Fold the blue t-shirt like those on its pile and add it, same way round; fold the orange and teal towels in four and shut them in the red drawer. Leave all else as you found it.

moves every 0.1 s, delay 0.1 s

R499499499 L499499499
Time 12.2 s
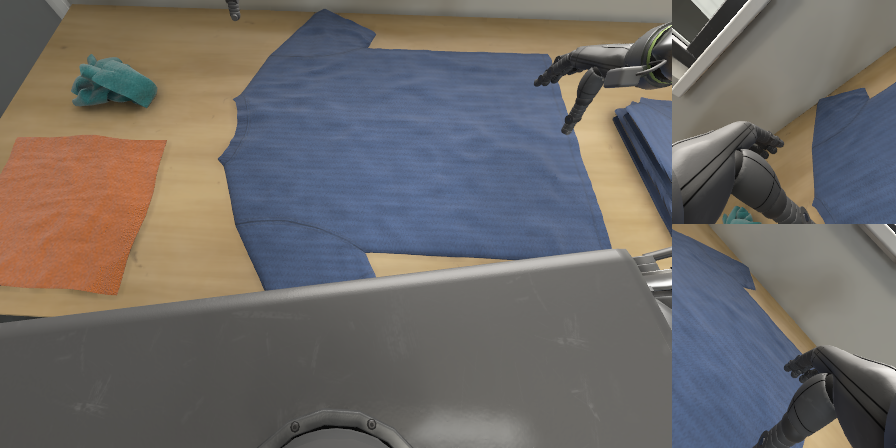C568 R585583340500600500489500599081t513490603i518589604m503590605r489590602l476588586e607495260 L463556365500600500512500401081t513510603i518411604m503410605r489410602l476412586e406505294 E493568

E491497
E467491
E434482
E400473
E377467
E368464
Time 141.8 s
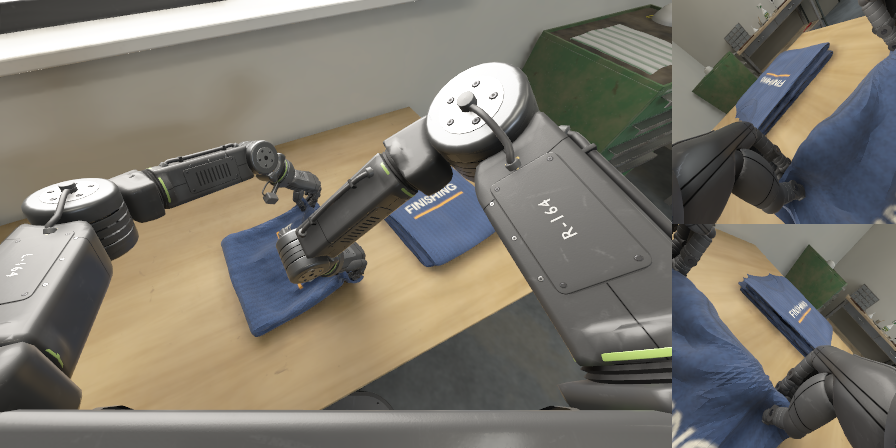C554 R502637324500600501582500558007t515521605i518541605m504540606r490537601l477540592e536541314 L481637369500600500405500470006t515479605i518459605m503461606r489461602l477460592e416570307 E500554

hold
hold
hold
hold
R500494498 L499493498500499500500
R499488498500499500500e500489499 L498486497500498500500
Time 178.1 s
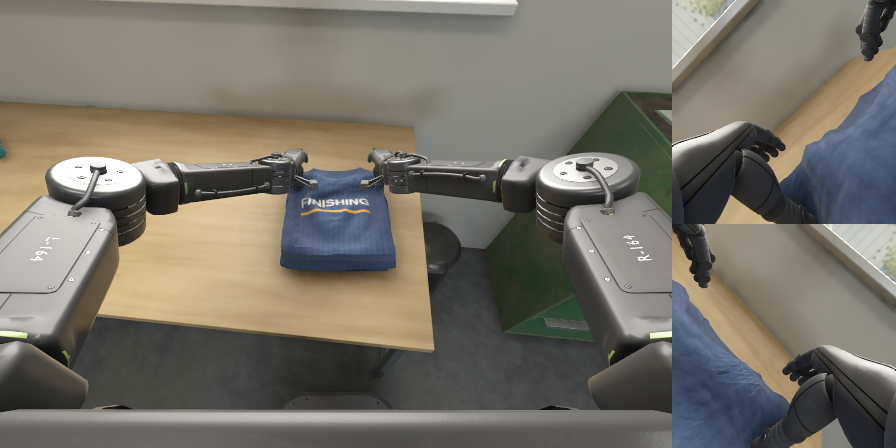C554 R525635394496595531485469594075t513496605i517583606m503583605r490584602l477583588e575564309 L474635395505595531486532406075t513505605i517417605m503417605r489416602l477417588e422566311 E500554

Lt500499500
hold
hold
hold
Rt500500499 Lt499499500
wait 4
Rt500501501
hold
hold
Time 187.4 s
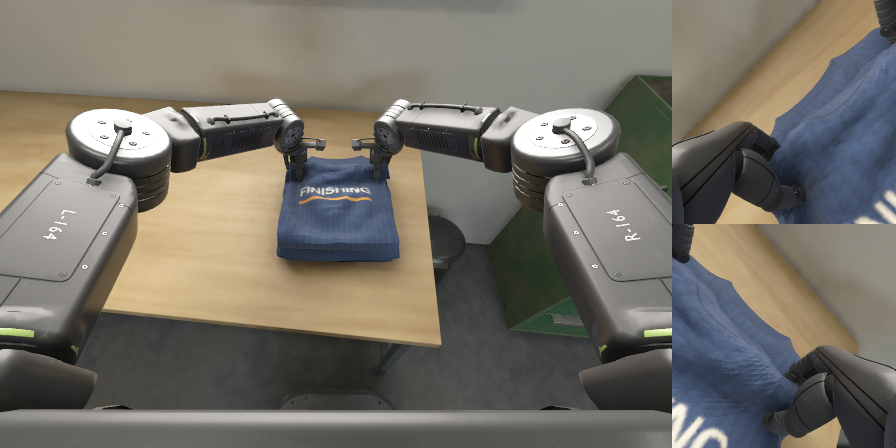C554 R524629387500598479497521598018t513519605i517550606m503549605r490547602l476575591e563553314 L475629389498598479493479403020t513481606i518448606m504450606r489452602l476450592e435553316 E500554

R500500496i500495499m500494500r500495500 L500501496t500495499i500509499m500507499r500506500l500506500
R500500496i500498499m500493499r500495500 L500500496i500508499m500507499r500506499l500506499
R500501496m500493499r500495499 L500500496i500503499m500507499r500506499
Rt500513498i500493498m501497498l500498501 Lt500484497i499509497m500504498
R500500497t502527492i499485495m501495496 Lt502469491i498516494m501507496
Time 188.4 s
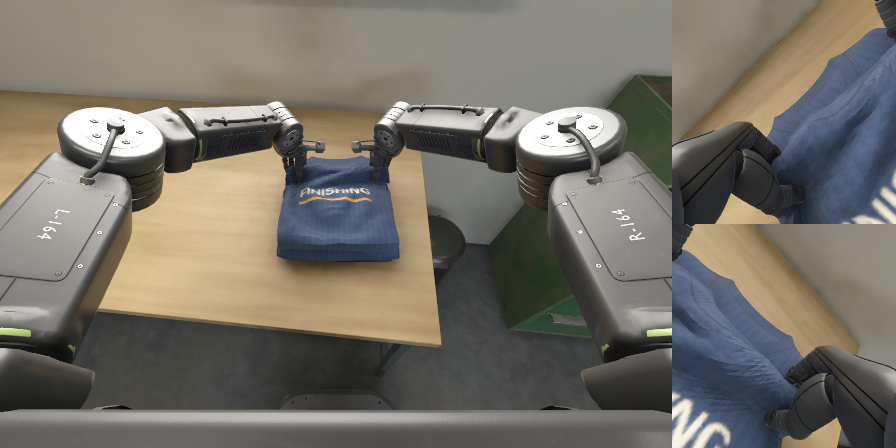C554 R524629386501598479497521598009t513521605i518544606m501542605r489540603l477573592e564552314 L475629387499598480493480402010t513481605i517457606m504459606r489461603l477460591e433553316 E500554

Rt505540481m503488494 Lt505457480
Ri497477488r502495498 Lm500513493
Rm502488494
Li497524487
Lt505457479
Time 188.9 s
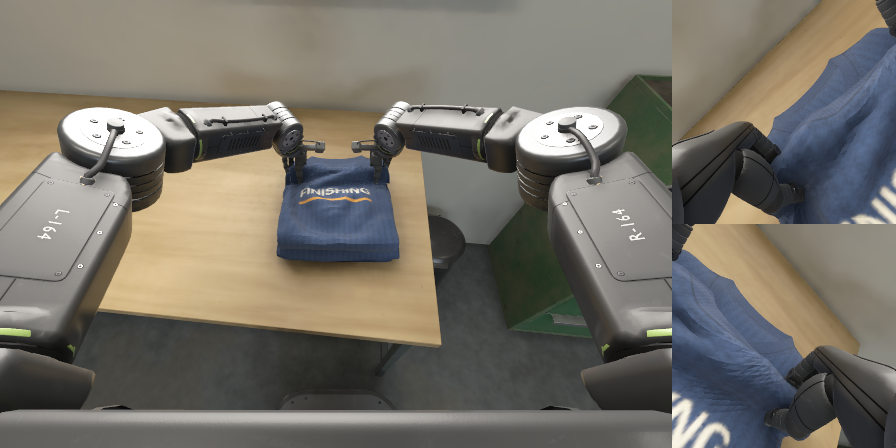C554 R524629386500598479497521598009t513521605i518543606m503541606r489539602l477572592e564552314 L475629387499598480493480402010t513480605i518457606m504458606r489460603l477460591e433553316 E500554

Rt505541481i497477488m502488493
R500499498502500500500 L499499498501500500500
R500496498504500500500 L499496498503500500500
R500491497507501500500m502487493 L499491497507500500500
R500487496511501500500t505542480 L500487496511500500500
R500484496514500500500 L500484495514500499500
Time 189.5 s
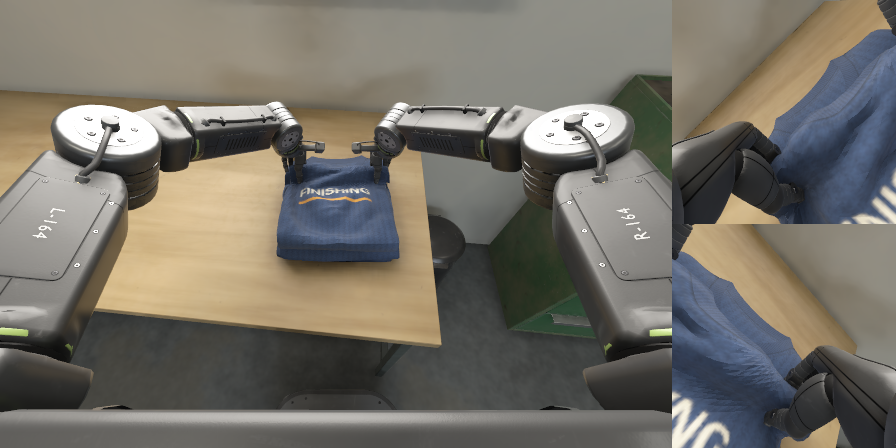C554 R524628386500598482497518598009t513520605i518543606m503541606r489539603l477572592e565551314 L475628387499598482493482402010t513480605i518457606m503458606r489460603l477460591e432551315 E500554

R500483495516500500500 L500483495516500499500
R500483495517500501500i496477487 L500483494516500499500
R500484494517500501500 L500484494516500499500r501502499e486487496
R500486494517500501500e514493496 L500485494516501499500e486490495
R500487494517500501500 L500487494517501499500
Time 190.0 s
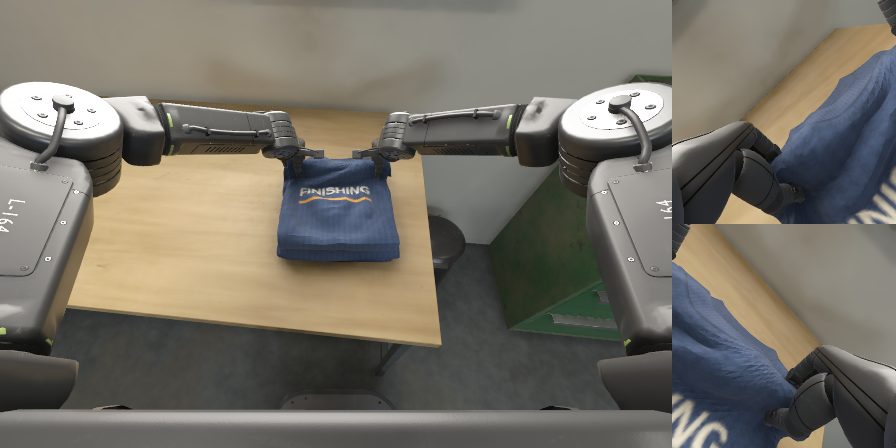C554 R524622386501600503497497600008t513521605i519543606m502541606r489539603l477572592e572544312 L475622387500600503493503400010t513480605i518457606m503458606r488460603l477460591e425545314 E500554

R500488495517500501500 L500489494517500498500
R499491494516500501500 L500491494517500498500
R500492495517500501500 L500492494517500498500
R500492494517500501500 L500492494517500499500
R500492494517500501500 L500492494517500499500
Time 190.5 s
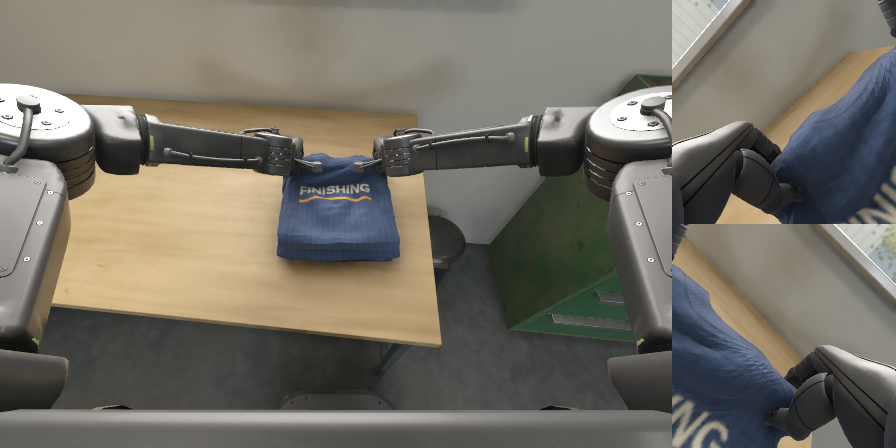C554 R524618385500597526497474597008t513521605i519543606m502541607r489539603l477572592e578545310 L475618386502597525493525404010t513479605i518456606m503458606r489460603l477460591e418545312 E500554

R500493494517500501500e508512497 L500493494517500499500e492512496
R500493494517500501500 L500493494517500499500
R500495494517500501500 L500495494517500498500m501514492
R499495494516500501500 L500495494516500498500
R500496495514500501500 L500496495514500499500
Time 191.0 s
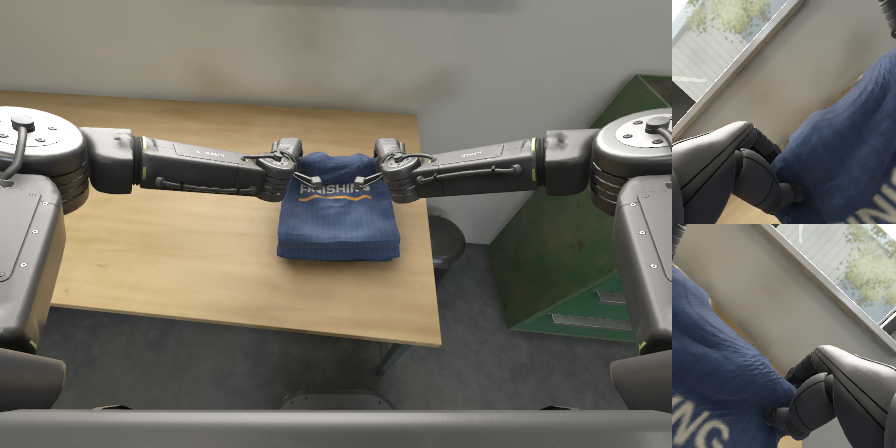C554 R524615383499588547497453588008t513522605i519543606m502541607r489539603l477572592e582549308 L475615384503588547493547412009t513479605i518456606m503458607r489460603l477460591e414550311 E500554

R500497495510500500500 L500497496511500499500
R500498497506500500500 L500498497
hold
hold
R500499499501500500500
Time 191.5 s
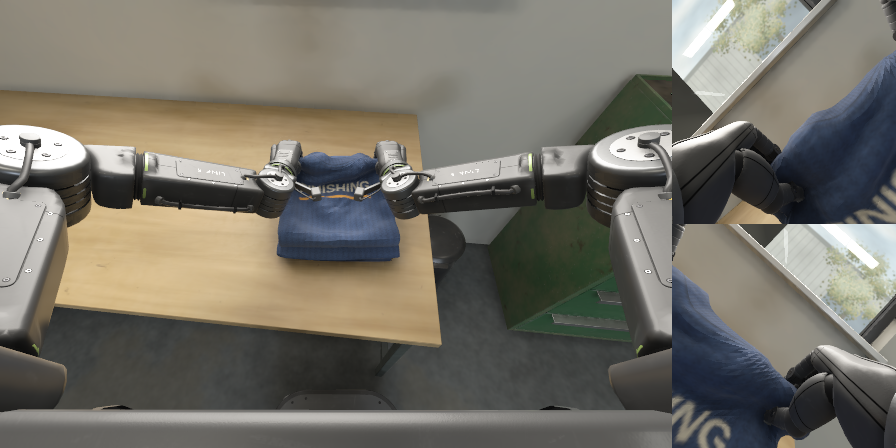C554 R524614382499581558498442581008t513522605i519543606m502541607r489539603l477572592e583553307 L475614383504581558494558419009t513479605i518456606m504458607r489460603l477460591e413554310 E500554

hold
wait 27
R500501497 L500502497
R500504495501500500500 L500504495501500500500
R500508493 L500508493
R500511491502500501500 L500511491502500500500
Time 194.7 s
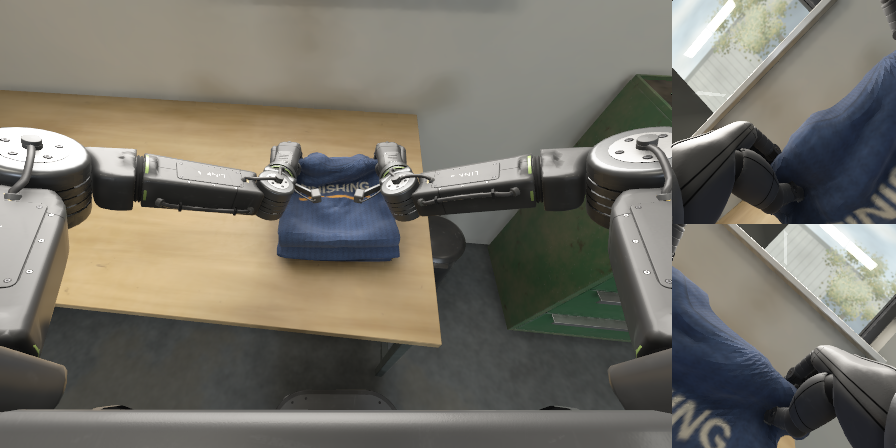C554 R524615382499581559497441581008t513522605i519543606m502541607r489539603l477572592e583554307 L475615383504581558494559419009t513479605i518456606m504458607r489460603l477460591e413554309 E500554

R500514490e498509500 L500514490e503509500
R500515490 L500515490
R500515491 L500516490
R500516491 L500516491500500500500
R500516492499500500500 L500516493499500500500
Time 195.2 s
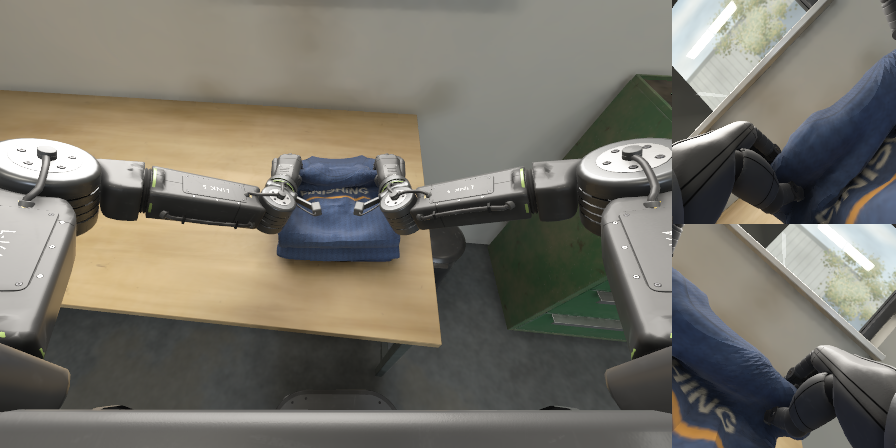C554 R524620379498580560498440580008t513522605i519543606m502541607r489539603l477572592e583557307 L475620379504580560494560420009t513479605i518456606m504458607r489460603l477460591e413558309 E500554

R500516494498500500500 L500516494497500500500
R500514499494500500500 L500514499495500501500
R500512504492500500500 L500512504492500501500
R500508510491500499500 L500509510491500501500
R500505514491499499500e491493506 L500505514491500500500e510493505
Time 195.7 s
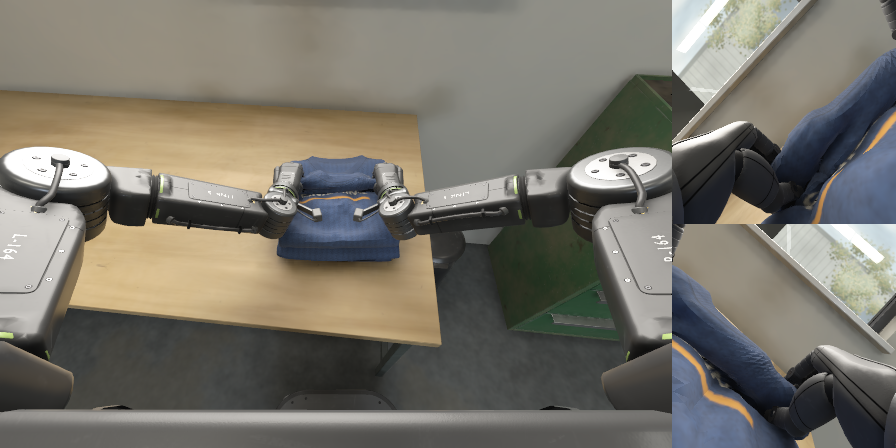C554 R524626378498584555498445584008t514522605i519544606m502541607r489539603l477572592e582560307 L475626379504584555494555417009t514478605i518456606m504458607r489460603l477460591e414561309 E500554

R500502514493499500500e490493506 L500503514493500500500
R500500512495500500500 L500501511495500500500
R500500507 L499501507
L499500503498500500500
R499499501499500500500
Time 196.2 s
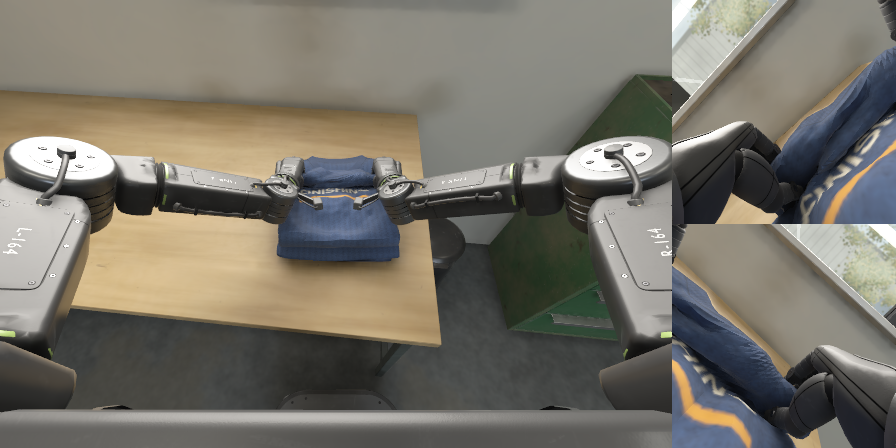C554 R524627383498588548497452588008t514522605i519543606m502541607r489539603l477572592e580558309 L475628384504588548493548412009t514478605i518456606m504458607r489460603l477460591e417558311 E500554

hold
R500500500
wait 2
R500500499
R500500500t503537484i497480490m502490494r501498498 L500500500t503462484i497521490m501511494r500499500l499498501
R500499501499500500500t500516497i499502500m500510500r499516503l500506499 L500499501499500501500t500483497i499500500m499491501r498483503l495486503
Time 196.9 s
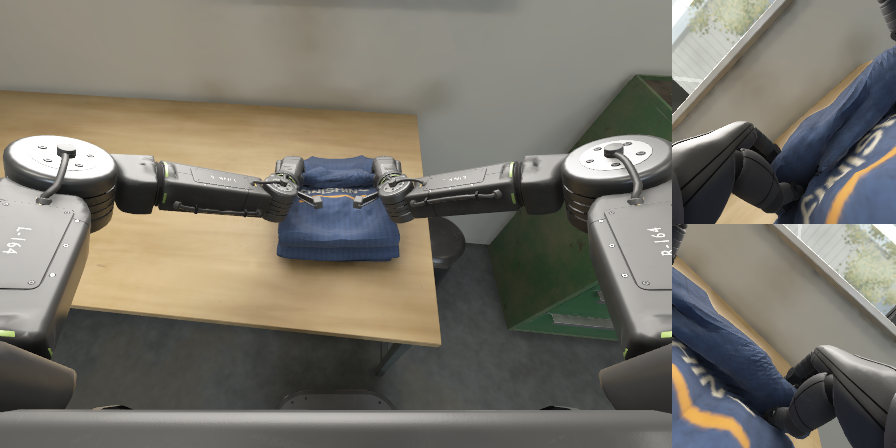C554 R524627383498588547497453588008t514522605i519543606m502541607r489539603l477572592e579557309 L475627384504588547493547412009t513478605i518456606m504458607r489460603l477460591e417558311 E500554

R500499503498500500500t499485502i500530502m500530502r497536502l500509497 L500499503498500501500t499514502i500471502m500472502r498465502l497464500
R500499503497500500500t499471499i500539499m499537499r498541499l500511496 L499498504497500501500t500526500i499462499m502462499r500461499l501462496
R500498504497500500500t500466497i499536496m500531497r501531497 L499498504497500500500t500532498i499465496m502468497r501475498l503475495
R500498503497500500500t500471494i499520496m501516497r502512498 L499498503497500500500t500530494m502484497r503489498l503490496
R500498503497500499500t500478494i499506499m500508498r501506498l500502499 L500499503497500500500t499524493i500492498m501492498r502493498l502492496
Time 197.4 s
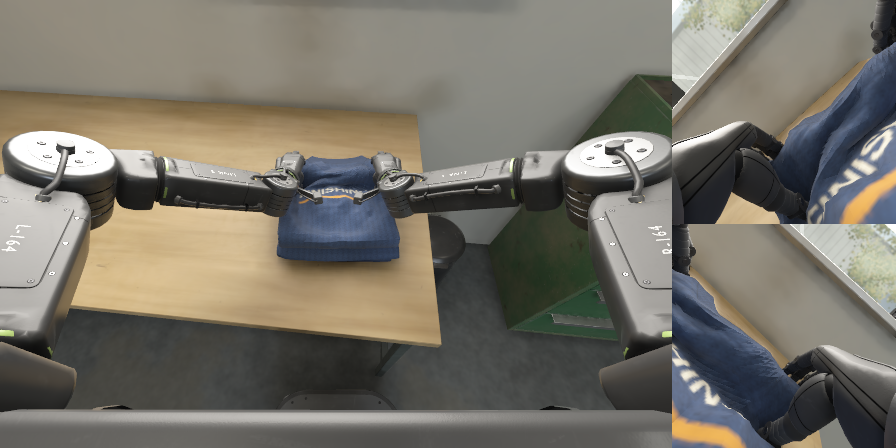C554 R524627384498590544497456590069t513500605i518584606m503581606r488583603l476584588e579556309 L475627385503590544493544411067t514498606i517418607m503419606r488420604l475423591e418557311 E500554

R500499503497500500500t500483494i500499500r501503499 L500499503497500500500t499519493
R500499503497500500500 L500499503497500500500
R500499503497500500500m500501500 L500499503497500500500t499509496
R500499503497500500500t500495497 L500499503497500500500t499505498
R500499503497500499500t501497499 L500498503497500500500t499502499i500501500
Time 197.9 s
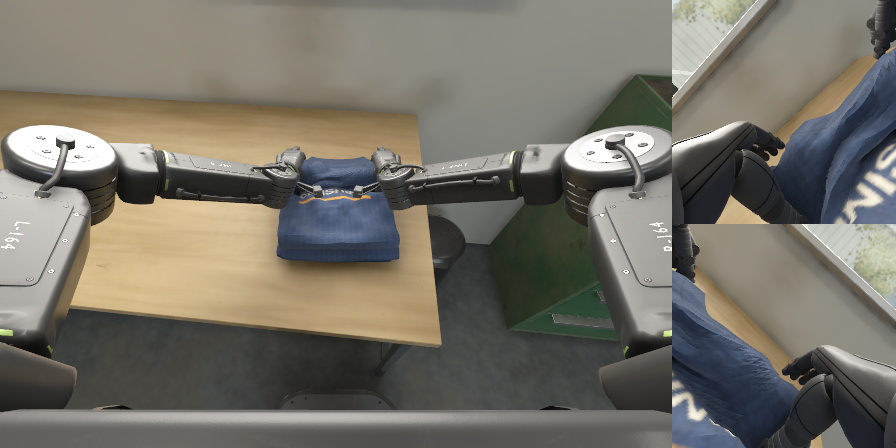C554 R524627386498592540497460591081t513485601i517582606m503586605r489586602l476585587e578555310 L475627387503592540493540409081t513516601i517414605m504414605r489414602l477418589e418555312 E500554

R500498503497500499500t502501500 L500498503497500501500t499500500
R500498503497500500500t502502501 L500498503497500501500t499498500
R500498503497500500500t502503501 L500498503t499497501
R500498503497500500500t501504501 L500498503497500500500t500496501
R500497504t502504501 L500498503497500500500t500496502
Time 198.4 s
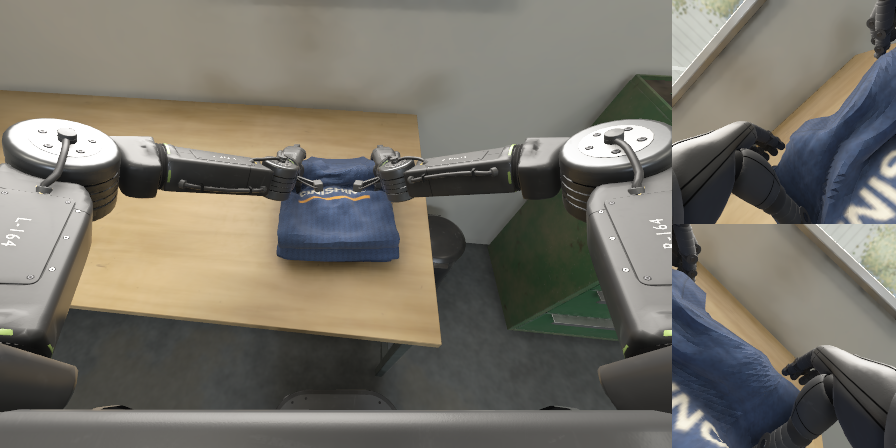C554 R524626387499593536497464593081t515488602i517582606m503586605r489586602l476585587e577554310 L475626388502593536493536407081t512513602i517415605m504414605r489414602l477418589e420554312 E500554

R500497504497500500500t502504501 L499498504497500500500t500496502
R500498504497500500500t501503501 L499498504497500500500t500496502
R500498503497500500500t501503501 L500498504497500500500t500496501
R500498503497500500500t501503501 L500498503497500500500
R500498503497500500500 L500498503
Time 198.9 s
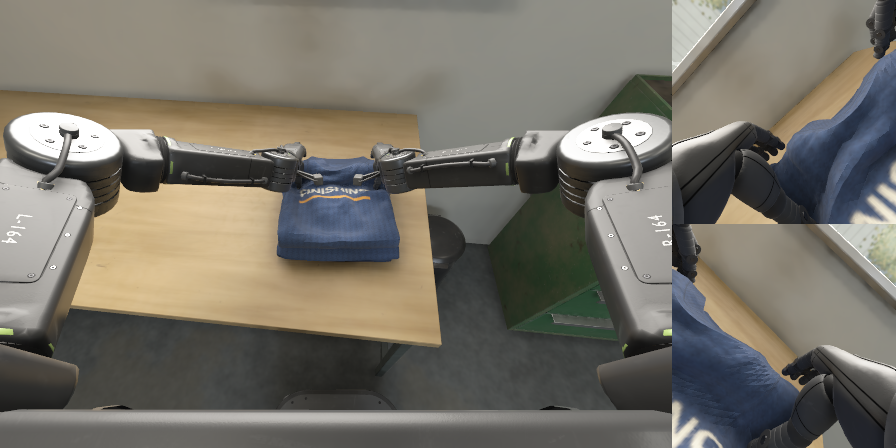C554 R524626389499595532497468595079t516493603i517582606m503586605r489586602l476585587e576552311 L475626390502595531493531405080t512508604i517415605m504414605r489414602l477417588e421552313 E500554

R500498503497500499500 L500498503497500500500t500498500
R500497504497500499500t500502500 L500498503497500500500
R500497504497500500500 L500497504497500501500
R500497504497500500500t498501501 L500497504497500501500
R500498503497500500500t496498501 L500497504497500500500t500500501
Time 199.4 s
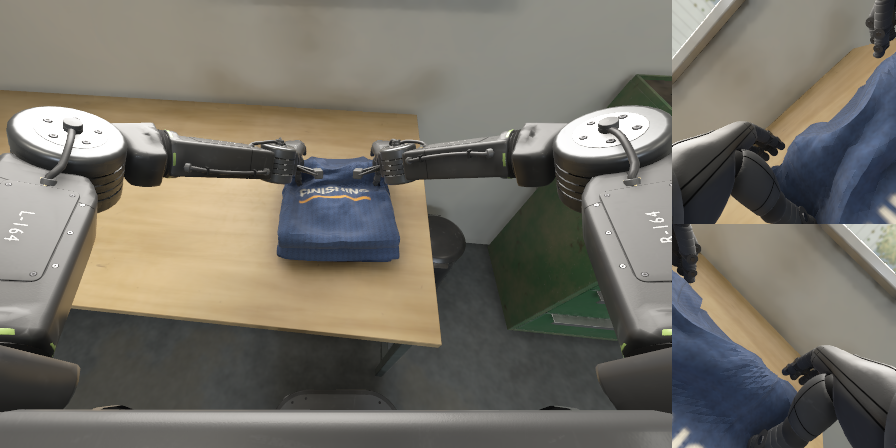C554 R524625390499596528497472596076t517495604i517583606m503586605r489586602l476585587e574551312 L475625391502596527493527404078t513506604i517415605m504414605r489414602l477417588e423551313 E500554

R500498503497500500500e495503502 L500497503497500500500t500501500
R500498502e496505502 L500498502
Re499504500
R501499500t499500500 L500499500
hold
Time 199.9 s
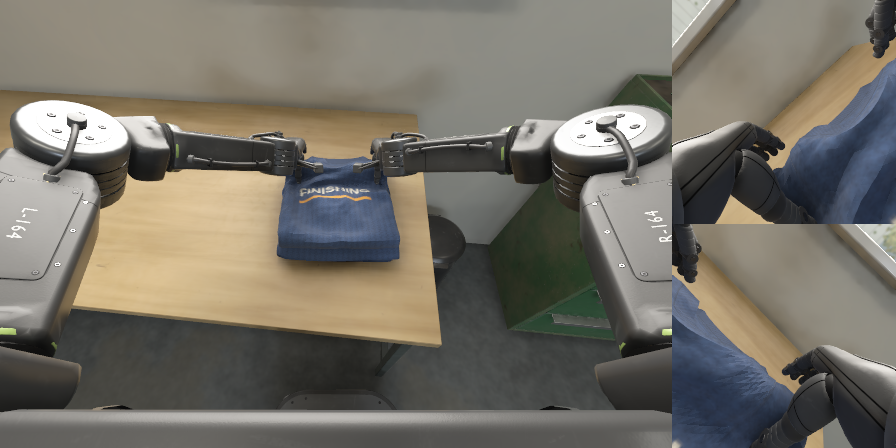C554 R524625392499597525497475597079t513493604i517583606m503586605r489586602l476585587e573550312 L475625393501597524493524403080t513507604i517415605m504414605r489414602l477416588e425550314 E500554

hold
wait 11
R500493499498500500500t500502500m500498500r500499500l500499501 L500493499498500500500t500497500i500502500m500502500r500501500l500502501
R499486500496500500500t500508500i500497499m500493500r500493500l501494503 L500486500496500500500t500491500i500508500m500507500r500507500l500506503
R499475500493500499500t500512500i500493499m500488500r500488500l501491504 L501475501493500500500t500486500i500512500m500512500r500511500l500511504
R499468501490500499500t500512500i500493499m500488500r500488500l501491503e495484501 L500468502490499501500t500487500i500511500m500512500r500511500l500510503e504479501
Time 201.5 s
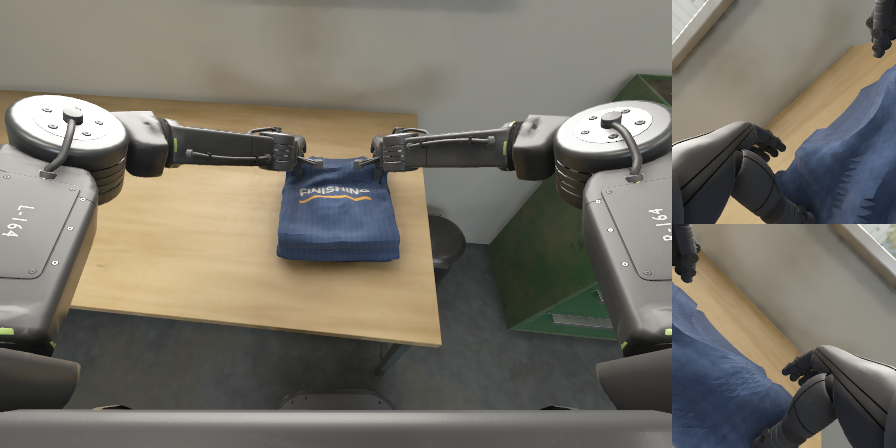C554 R524622392499598522497478597071t513497605i517581606m503581605r489582602l477582589e573549312 L475622393501598522493522403069t513501604i517421606m504419605r490418602l477420590e425548314 E500554

R500468502487500499500t500510500i500491499m500490500r500489500l500491502e489475502 L500468502487499501500t500494500i500504500m500510500r500511500l500503501e505484502
R500472503484500499500i500496500m500495500r500495500l500496501 L500472503485500501500t500496500i500505500m500505500r500504500l500503500
R499476506483500499500i500495500m500497500r500497500l500497500 L501477505483500501500t500495500i500502500m499500500r500506500l500504500
R499479507482500499500t500504500i500498500r500495500l500495500 L501480507482500501500t501485499i500507500m500501500
R499482508482500500500t500512499i500494500m500497500 L501482508481500501500t500498500i500501500r500501500l500500499
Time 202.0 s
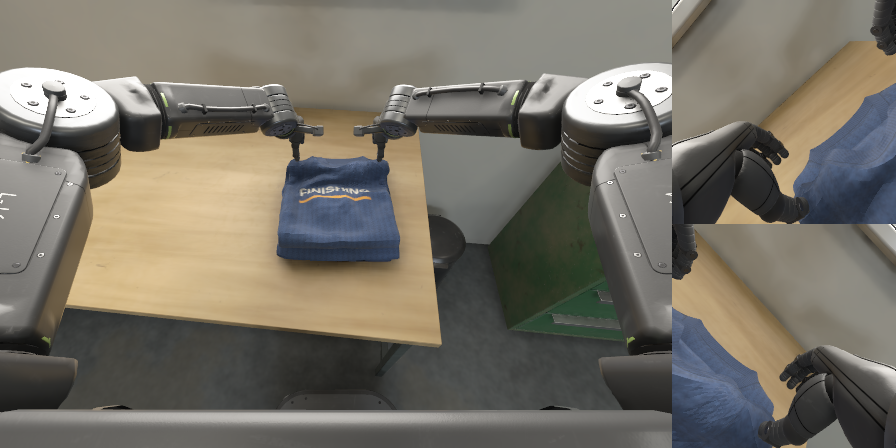C554 R525612393501600503497497600048t513509605i517571605m503570605r489570602l477571592e570540313 L475612394500600503494503400047t513489604i517430605m503429605r490431602l477430592e427542315 E500554

R499483508482500500500t500502500i500499500m500499500r500500499l500501500 L501483509482501500500t500503500m500502500l500498500
R499486507484500500500t500497500i500499500r500502500 L501486507484501500500i500499500r500499500
R499489505487500500500r500503500 L502489505488501500500
L501493501492500500500
L501496499496500500500
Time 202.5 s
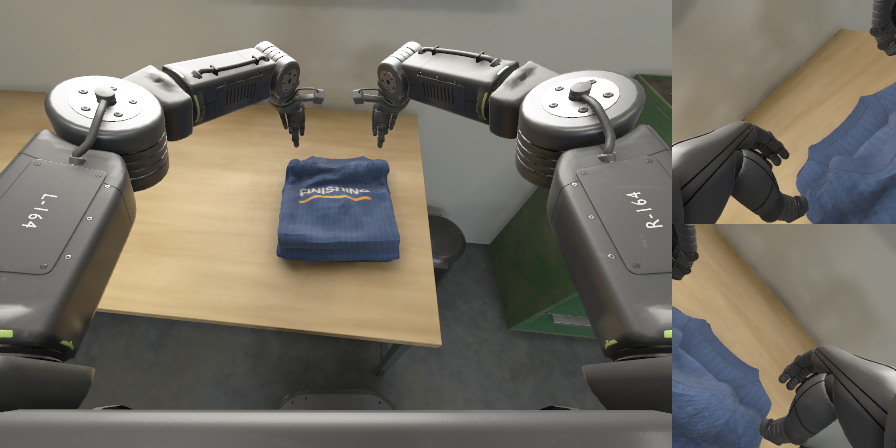C554 R524606396501598481497519598045t513511604i517568605m503568605r489569602l477571592e559543315 L475606397499598481493481402045t513489604i517432605m503431605r490431602l477429592e438545316 E500554

R500498498
hold
R500499498500500500500
hold
hold
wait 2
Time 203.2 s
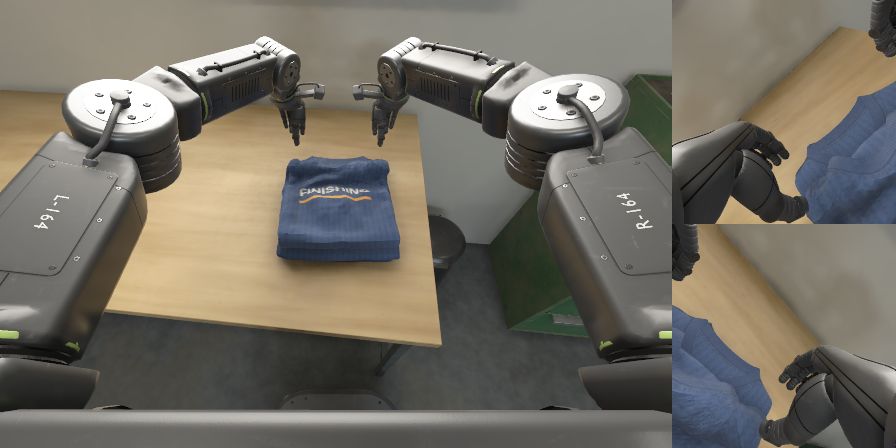C554 R524605396501598479497521598045t513510604i517568605m503568605r489569602l477571592e557544315 L475605397499598479493479403046t513490604i517432605m503431605r490431602l477429592e441546316 E500554

hold
L499499497
hold
hold
L500499497
L500499497
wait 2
B501503498
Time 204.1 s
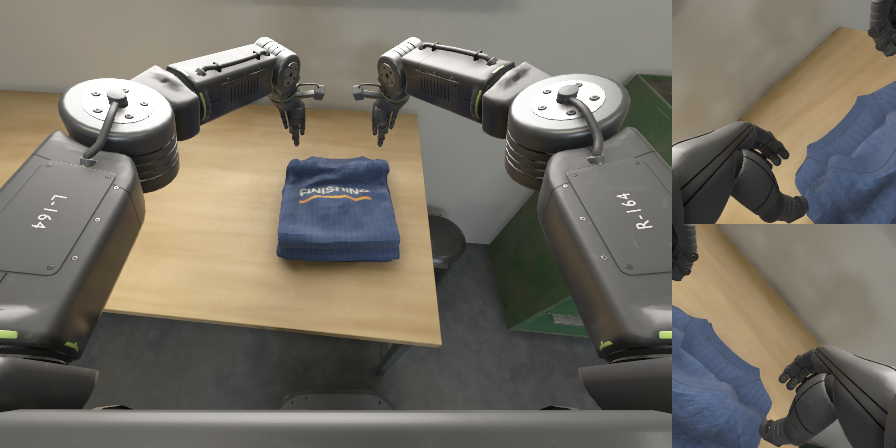C554 R524605396501598479497521598045t513510604i517568605m503568605r489569602l477571592e557544315 L475605397499598479493479403046t513490604i517432605m503431605r490431602l477429592e441545316 E500554

B506510492
B512521483
B518532473
B524542466
B529549460
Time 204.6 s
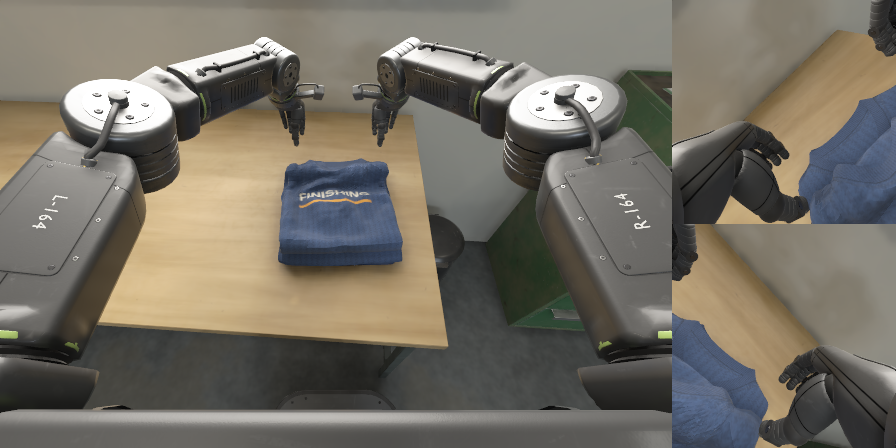C554 R524605397501598479497521598045t513510604i517568605m503568605r489569602l477571592e555544316 L475605398498598479493479403046t513490604i517432605m503431605r490431602l477429592e439546317 E500554

B532554456
B533556454
B533555454
B531553456
B528549459
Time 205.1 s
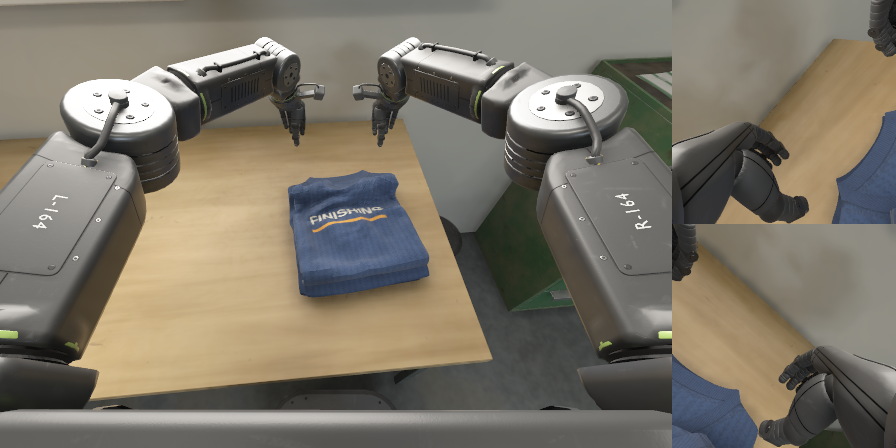C554 R524605396501598479497521598045t513510604i517568605m503568605r489569602l477571592e557544315 L475605397499598479493479403046t513490604i517432605m503431605r490431602l477429592e441545316 E500554

B525542465
B520533472
B513523481
B506512490
hold
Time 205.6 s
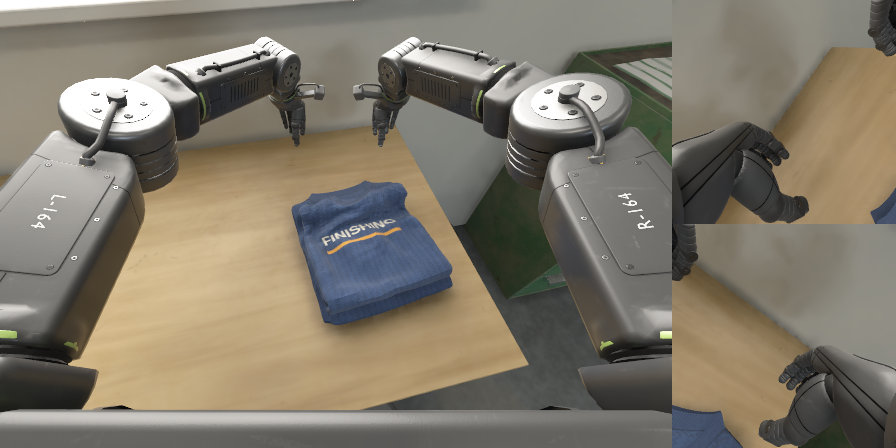C554 R525606396501598479498521598045t513510604i517568605m503568605r489569602l477571592e558544314 L476606397499598478493478403046t513490604i517432605m503431605r490431602l477429592e442545315 E500554

hold
hold
hold
hold
hold
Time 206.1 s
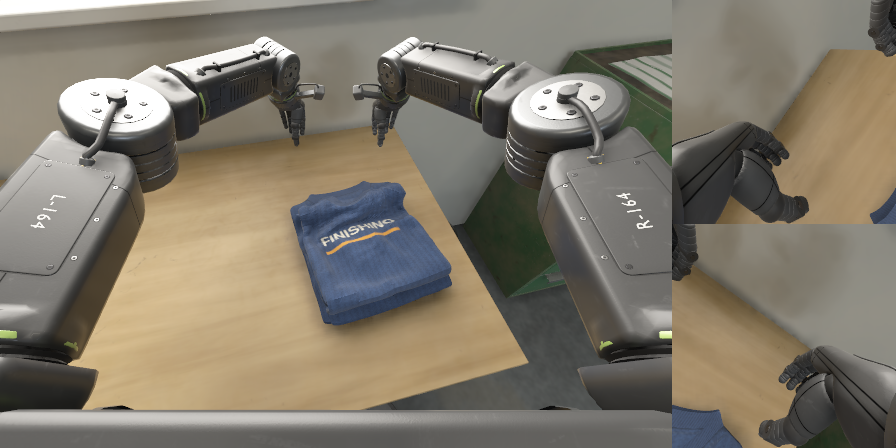C554 R524605396501598479497521598045t513510604i517568605m503568605r489569602l477571592e557544315 L475605397499598479493479403046t513490604i517432605m503431605r490431602l477429592e440545317 E500554

hold
hold
hold
hold
hold
